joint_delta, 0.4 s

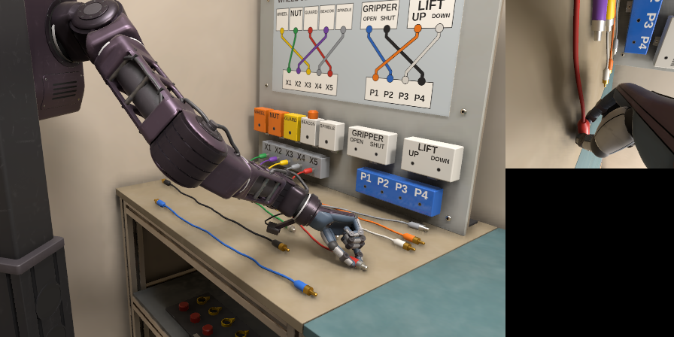R joints -50 42 27 98 -13 -62 40, 126 -624 12, -50 -58 -64, 76 -65 0, 3, tips 13 27 104, 15 49 105, 5 36 57, -8 34 52, -18 33 46. Torso joints 760. Base. Camera -652 -627 408, 93 25 -28, 26 -97 1

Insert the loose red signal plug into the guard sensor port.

R472499536569507466469497t502515494i501485494m500501497r500500497l500501498 B500500500
